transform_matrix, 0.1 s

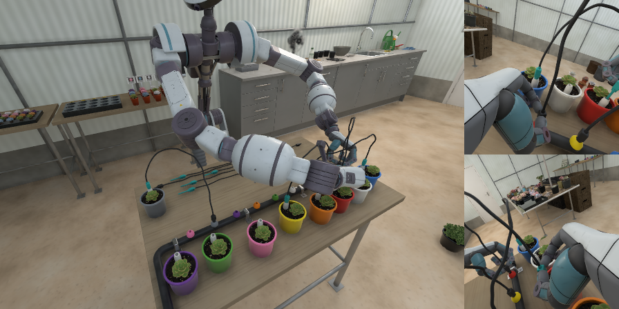R 781 196 140, -61 48 -63, 64 77 -2, 0, tips 24 44 133, 28 72 136, 9 56 79. L 677 346 66, 38 -62 -68, -87 -50 -3, 1, tips 25 -43 133, 27 -71 135, 8 -56 79. Base. Camera 1145 -427 637, -75 37 -54, 46 89 -3
right matrix: -0.473 0.637 -0.609 0.781 0.414 0.771 0.484 0.196 0.778 -0.023 -0.628 0.140; gripper: 0.000; thumb: 0.024 0.044 0.133; index: 0.028 0.072 0.136; middle: 0.009 0.056 0.079
left matrix: 0.324 -0.866 0.381 0.677 -0.602 -0.499 -0.624 0.346 0.730 -0.027 -0.683 0.066; gripper: 0.001; thumb: 0.025 -0.043 0.133; index: 0.027 -0.071 0.135; middle: 0.008 -0.056 0.079
base: 0.000 0.000 0.000

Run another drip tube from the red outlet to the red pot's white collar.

right matrix: -0.473 0.637 -0.609 0.781 0.415 0.771 0.483 0.197 0.777 -0.024 -0.629 0.132; thumb: 0.029 0.069 0.117; index: 0.032 0.049 0.119; middle: 0.009 0.056 0.078
left matrix: 0.325 -0.866 0.380 0.678 -0.602 -0.499 -0.623 0.345 0.729 -0.026 -0.684 0.062; gripper: 0.000; thumb: 0.029 -0.070 0.117; index: 0.032 -0.047 0.120
